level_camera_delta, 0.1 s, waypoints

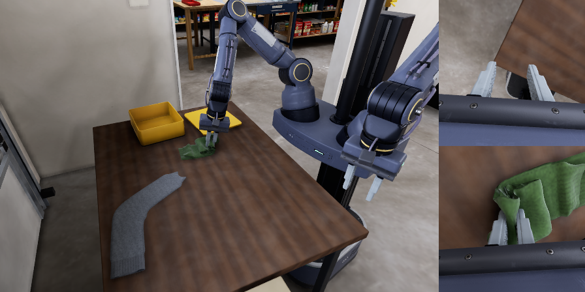R -40 607 882, -18 98 -1, -98 -18 -7, 11. L 325 448 461, 0 100 0, -71 0 71, 44. Base. Camera 631, 0 57 82, 100 1 0

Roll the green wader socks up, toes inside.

R490481500502497484494 L500500500500499500500 B500500500
